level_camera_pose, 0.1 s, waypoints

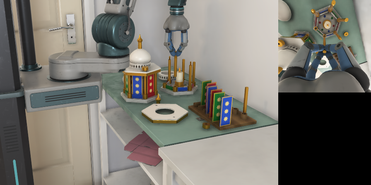R 154 352 1551, 0 100 0, 58 0 -82, 6, tips 0 -13 156, 12 0 157, 0 12 157, -13 0 157. Base. Camera 1304, 0 33 95, 100 1 0
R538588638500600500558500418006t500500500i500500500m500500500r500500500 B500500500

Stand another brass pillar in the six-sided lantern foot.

R539590638500600500558500418000t500513492i478500486m500476484r524500485
